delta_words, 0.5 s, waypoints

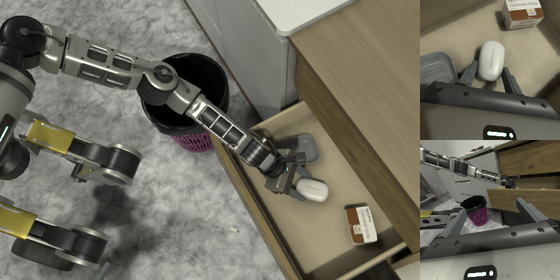R -301 889 70, 47 11 87, 88 1 -48, 110. L 98 1118 330, 60 76 -22, -34 0 -94, 54. Camera 1141, -13 91 39, 99 14 0

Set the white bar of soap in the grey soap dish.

L left 9 up 46 away 28 tipaway 1 ccw 10 tipleft 2 close 2
